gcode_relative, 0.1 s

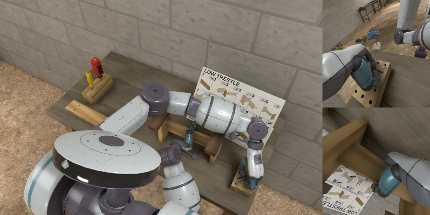R 676 20 99, 98 8 17, 17 2 -99, 25, tips 21 29 150, 29 81 151, 6 66 151. L 560 -289 47, -15 14 -98, 70 71 0, 6, tips 24 -39 133, 27 -78 135, 9 -55 93. Base. Camera -73 -300 1222, 53 36 -77, 51 -86 -4

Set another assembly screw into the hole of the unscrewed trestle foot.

T1 G91 G1 X0.0 Y0.0 Z0.0 A0.0 B0.0 C0.0 S9.6
T2 G91 G1 X0.0 Y0.1 Z-1.3 A0.0 B0.0 C0.0 S6.1
